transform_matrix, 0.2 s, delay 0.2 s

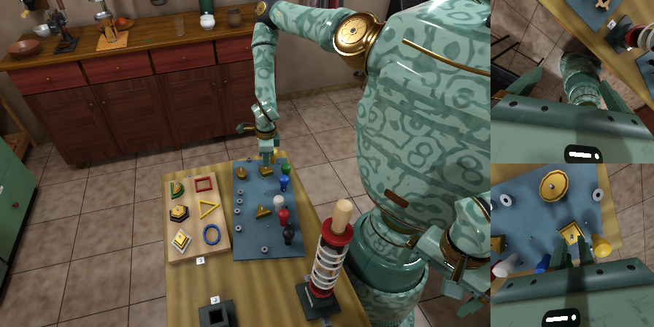R 186 -428 70, -1 -1 -100, -64 -77 1, 22. L 282 157 220, 4 0 -100, 0 -100 0, 110. Base. Camera 687 140 810, -42 -58 -70, -78 63 -6
right matrix: 0.768 -0.641 -0.006 0.186 -0.641 -0.768 -0.011 -0.428 0.003 0.012 -1.000 0.070; gripper: 0.022
left matrix: 0.999 0.000 0.036 0.282 0.000 -1.000 0.000 0.157 0.036 0.000 -0.999 0.220; gripper: 0.110
base: 0.000 0.000 0.000

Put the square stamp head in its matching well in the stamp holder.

right matrix: 0.768 -0.641 -0.005 0.187 -0.641 -0.768 -0.011 -0.428 0.003 0.012 -1.000 0.064
